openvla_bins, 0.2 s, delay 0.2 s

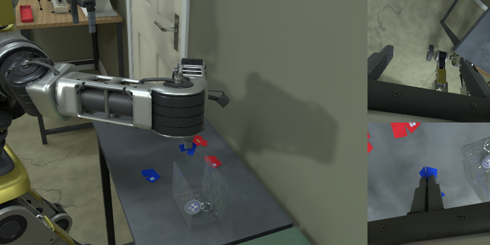R 11 55 990, -4 84 54, 26 53 -81, 2. L -349 -342 1296, -4 85 53, 65 42 -63, 110. Base. Camera 672, 4 -85 -53

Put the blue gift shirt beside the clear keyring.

133 126 96 128 124 125 1 128 128 128 128 128 128 255 128 128 128
